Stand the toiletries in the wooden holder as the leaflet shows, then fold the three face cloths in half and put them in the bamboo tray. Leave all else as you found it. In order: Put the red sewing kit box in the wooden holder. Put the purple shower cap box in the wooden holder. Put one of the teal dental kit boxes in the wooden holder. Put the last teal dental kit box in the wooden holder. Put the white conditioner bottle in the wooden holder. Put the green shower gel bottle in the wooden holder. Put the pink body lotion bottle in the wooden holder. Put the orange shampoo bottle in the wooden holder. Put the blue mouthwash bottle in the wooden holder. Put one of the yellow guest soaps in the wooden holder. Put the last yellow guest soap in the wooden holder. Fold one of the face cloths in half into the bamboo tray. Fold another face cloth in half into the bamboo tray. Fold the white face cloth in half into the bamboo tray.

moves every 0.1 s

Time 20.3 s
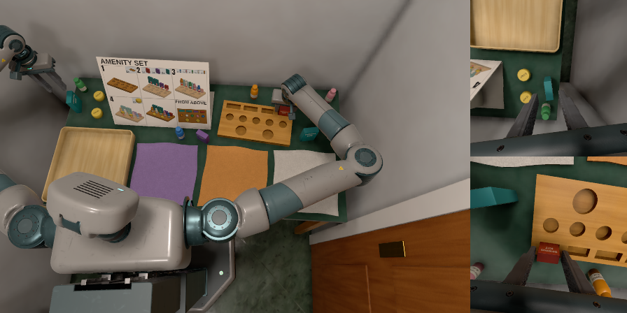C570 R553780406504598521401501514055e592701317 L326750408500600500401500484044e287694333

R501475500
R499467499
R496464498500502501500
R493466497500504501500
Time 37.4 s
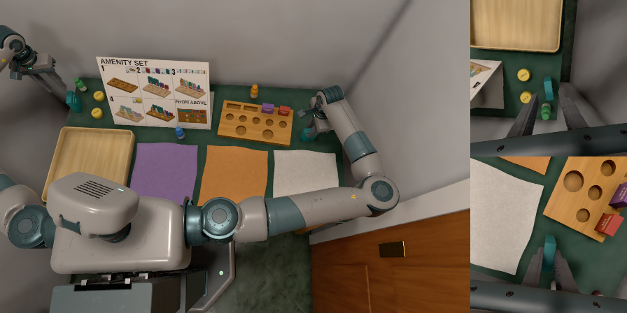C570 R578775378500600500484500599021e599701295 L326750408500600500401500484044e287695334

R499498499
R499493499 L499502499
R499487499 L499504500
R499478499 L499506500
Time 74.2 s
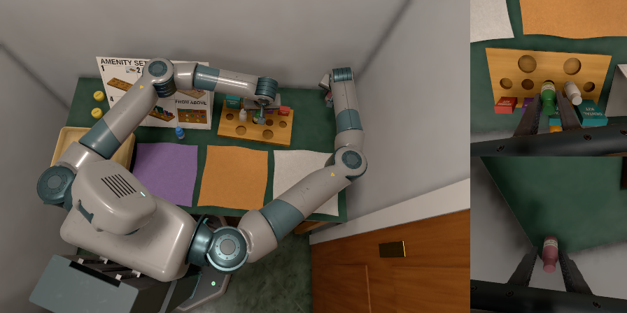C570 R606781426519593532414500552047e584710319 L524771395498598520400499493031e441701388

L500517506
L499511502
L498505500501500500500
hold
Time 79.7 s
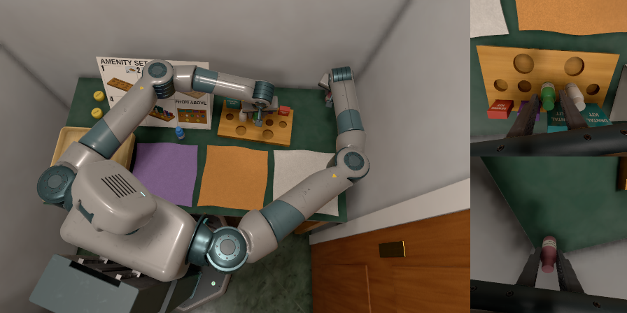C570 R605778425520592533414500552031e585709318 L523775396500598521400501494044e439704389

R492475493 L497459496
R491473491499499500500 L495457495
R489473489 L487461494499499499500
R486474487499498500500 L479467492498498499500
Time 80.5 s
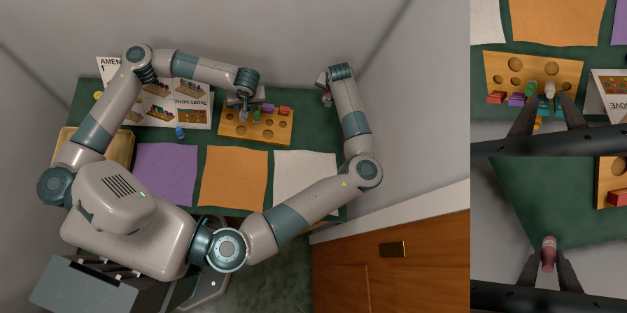C570 R597765417517593532411501545031e590702310 L508756391501599516401503488044e426693395

R474490474496491501500 L432485482493493500500
R474492474496491500500 L429486483493492500500
R473492474496490500500 L428488485494493500500
R473492475497490501500 L427490487495493500500
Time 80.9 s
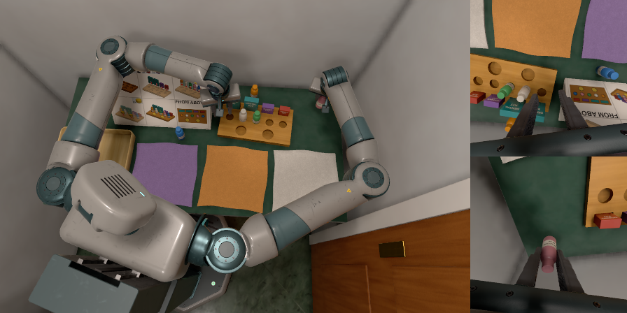C570 R589762409514594530407503536031e593700305 L486751386501599510402503480044e407692401

R472493476497490501500 L427493489495493500500
R471494477497490501500 L426495491496493500500
R469495478498490501500 L426497494496493501500
R468496480499490501500 L426498496497493501500
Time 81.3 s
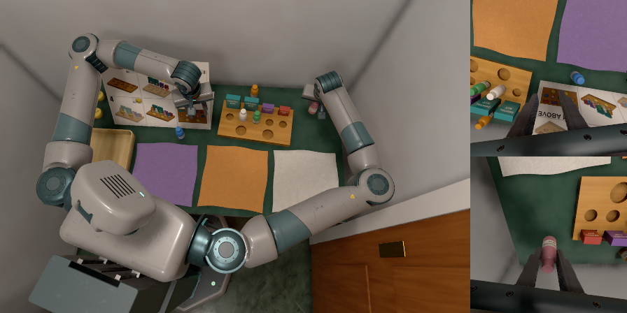C570 R580761401510595529403503525031e595700300 L463750383501600506404503473044e385692404

R467496482499490501500 L426499497497493501500
R467497484500490501500 L426500497497493500500
R465498486500490501500 L426500498498494500500
R465499487501491501500 L426500498498494500500
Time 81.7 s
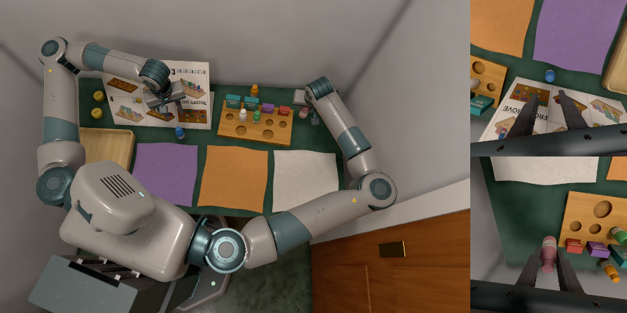C570 R569760396506595530401502514031e597700297 L440750382501600504406502466044e362694402

R464500489501491501500 L426500498498493501500
R464501491502491501500 L427501498498493501500e424504472
R464501492502491501500 L427502500498493501500e423503466
R464501492503491501500 L427502501498492500503
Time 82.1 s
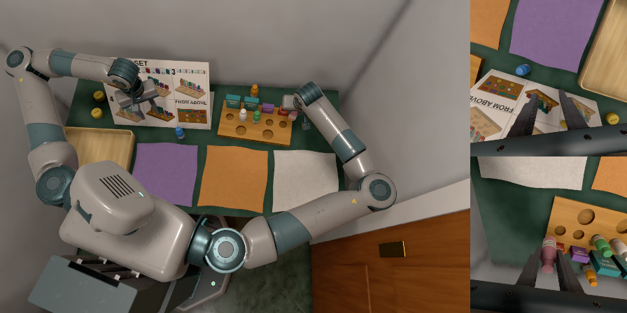C570 R558761394503595532400501505031e597701297 L417750382501600503409502459044e337695393

R464501493503491501500 L427503503498492500500
R464502493503491501500e498500505 L428504505498491501500
R465503494503491501500 L428505508499490501500
R467504495503492501500 L429507510499489501505
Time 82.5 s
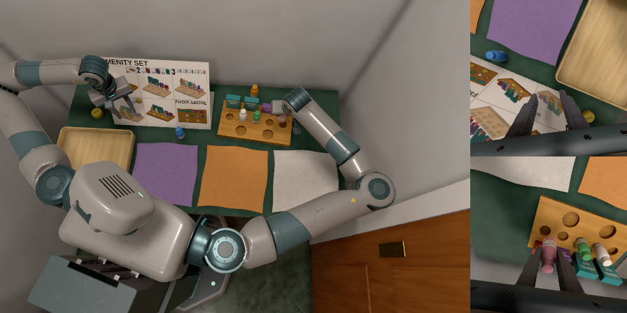C570 R547762392499593536400500495031e596701297 L394752384501600501414501450052e313697377

R471506497503493501500 L430508512500489501500
R475508500502494500500 L430510514500488501504
R482511504 L431510517500488501500
R488514507501497500500 L432512518500487500504
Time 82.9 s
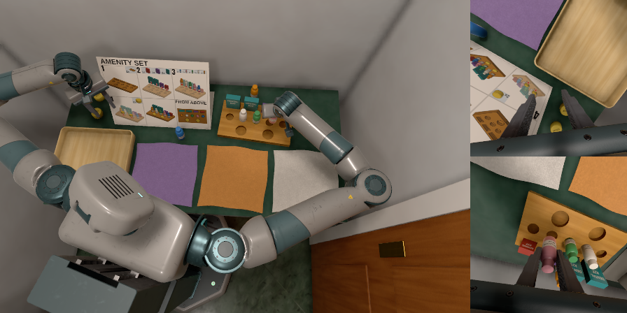C570 R539765392496593537401501489031e595703300 L372755389501600500421501439060e296699358

R493516508 L434512519500487500500
R496518506 L438513518501488501500
R498517505 L448515517501490501500
R499516503 L459520516501492501500
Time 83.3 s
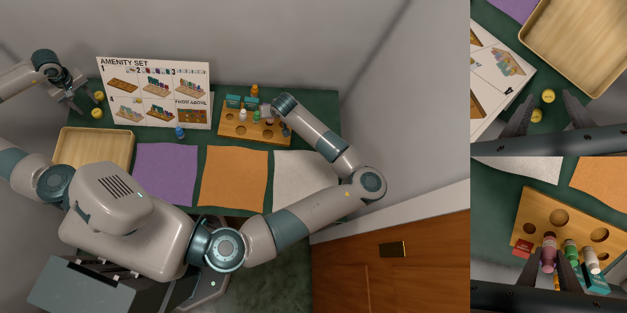C570 R538770395496593538401500488031e594706302 L353760395501600500429501429060e287699343

R500514501 L473528516500494501500
R500513500 L485534516500496501500
L495539515
L501540514
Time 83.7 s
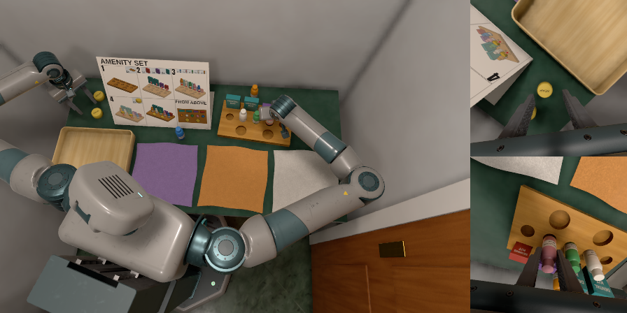C570 R538774395496593538401500488031e594708303 L348771400500600499432500426060e286700341

L502538510
L503534507
L502529504
L501525501
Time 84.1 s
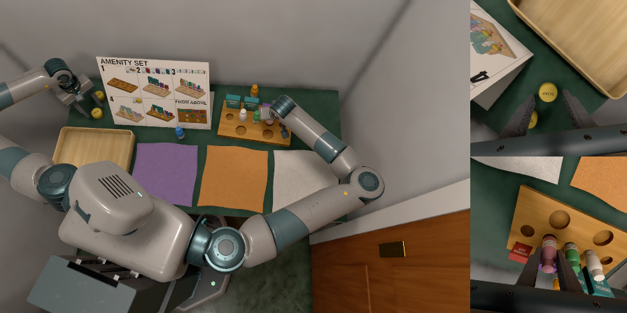C570 R537774395496593538401500488031e594708303 L349782403500600500433500426060e288702344

L500521500
L500517499
L500511499
hold
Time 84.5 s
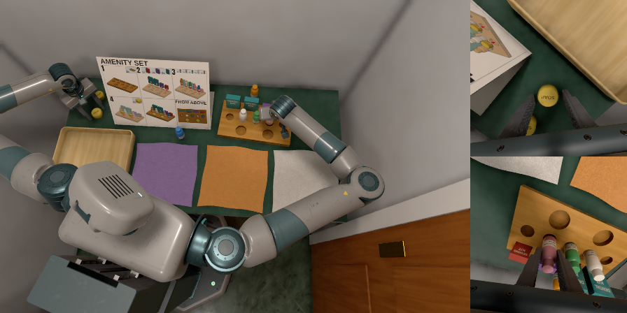C570 R538774395496593538401500488031e594708303 L348788403500600500433500426060e288703345

L501501499
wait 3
R501500499
R502500498 L502499499
hold
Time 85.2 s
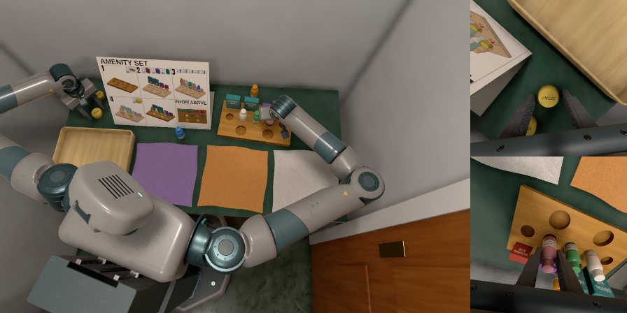C570 R538775395496593538401500488031e594708303 L349788403500600500433500426060e288703345

hold
R501499499
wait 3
R500500499
R500502498500500501500
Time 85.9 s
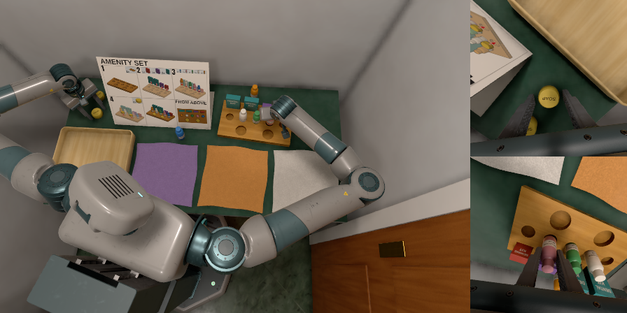C570 R538775395496592538401500488031e594708303 L349788403500600500433500426060e288704345

R500504498
R500505498
R500505499
R500506499
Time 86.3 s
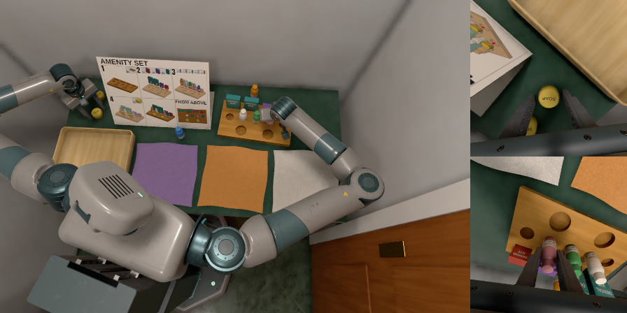C570 R538776395495593538401499488031e594709302 L349788403500600500433500426060e288704345

R500506499
R501506499
R501506499
R501505499
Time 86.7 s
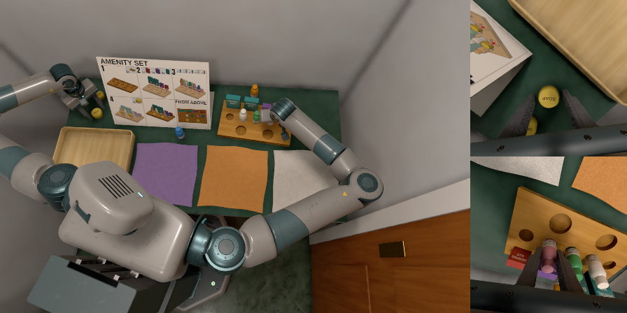C570 R538779395495593538401500488031e594710302 L349788403500600500433500426060e288704345

hold
R500499499
hold
hold
hold
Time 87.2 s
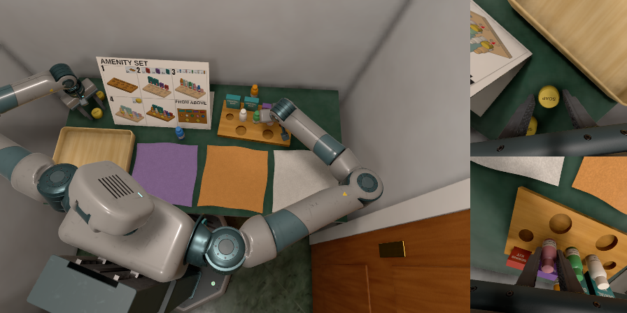C570 R538779395495593538401500488031e594710302 L349788403500600500433500426060e288704345

hold
hold
R500499499500500500513
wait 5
R501494498501500500500
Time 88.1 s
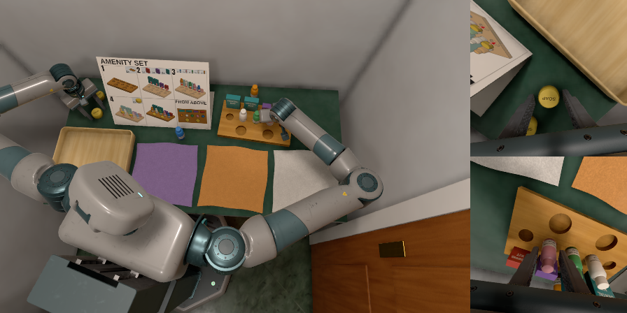C570 R538779395495593537401500488044e594710302 L349788403500600500433500426060e288704345

R501487497
R501477496
R501469495
R500462495
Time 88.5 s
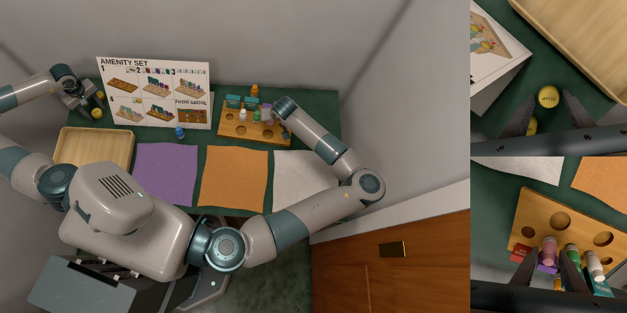C570 R538773394495592538401500488044e594708301 L349788403500600500433500426060e288704345

R499460495
R498461500499501500500
R496468505498502500500
R491477515497503500500
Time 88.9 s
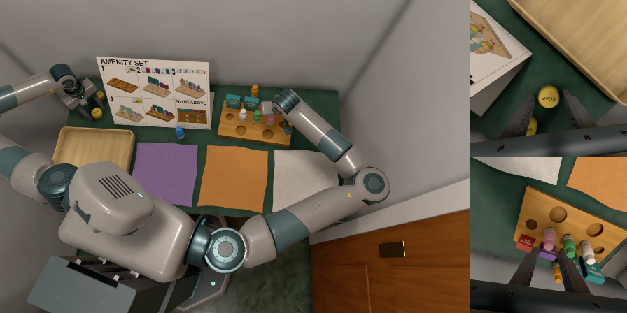C570 R538761394496593538401500489044e594702302 L349788403500600500433500426060e288704345

R487484524496503500503
R483491533495504500500
R481495538494505500500
R480497542493506500500
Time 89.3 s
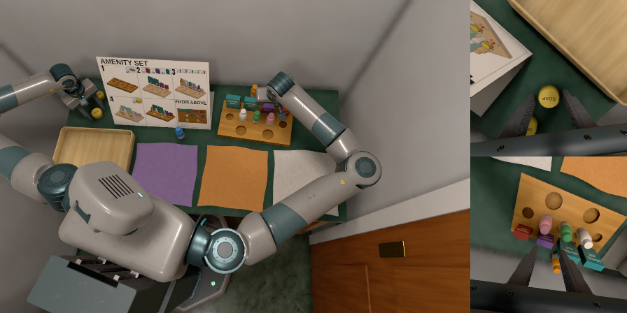C570 R533758403497594533400499493047e588700314 L349788403500600500433500426060e288704345

R479498543493506500500
R479499543494506500500
R480502541494506499500
R483507536495505499500
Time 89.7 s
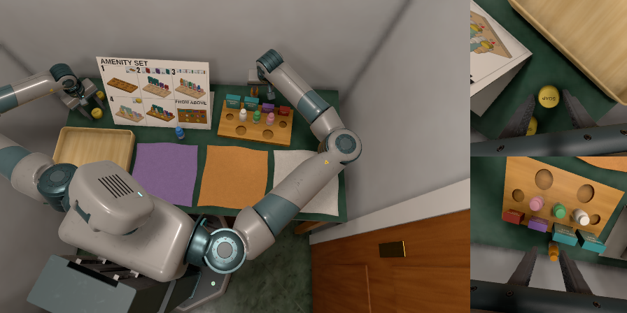C570 R526758417499597525400499500047e576698330 L349788403500600500433500426060e288704345

R487514530496504499500
R491523522498503499500
R495530515
R498534509
